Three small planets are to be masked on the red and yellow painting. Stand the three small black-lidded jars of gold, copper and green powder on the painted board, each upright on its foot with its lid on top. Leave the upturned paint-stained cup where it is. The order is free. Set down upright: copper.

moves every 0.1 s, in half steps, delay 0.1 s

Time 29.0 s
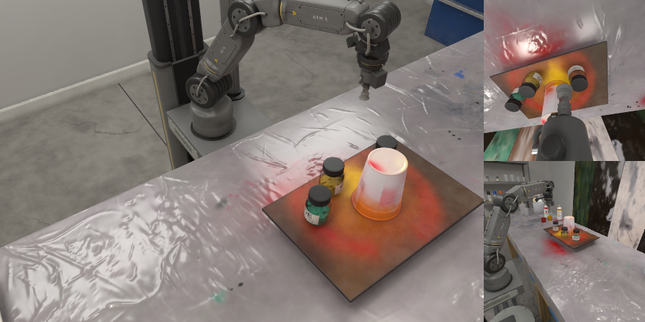C544 R570660468500600501585499552040e503630521

hold
hold
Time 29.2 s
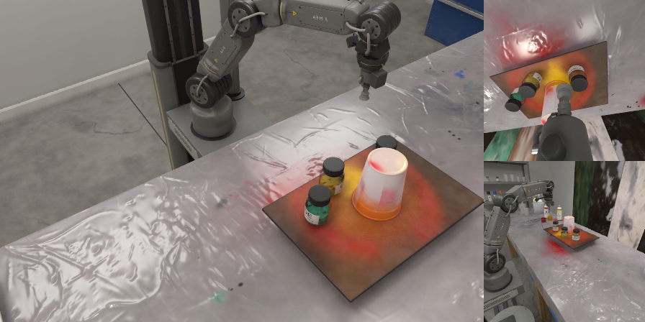C544 R570660468500600501585499552040e503630521

done
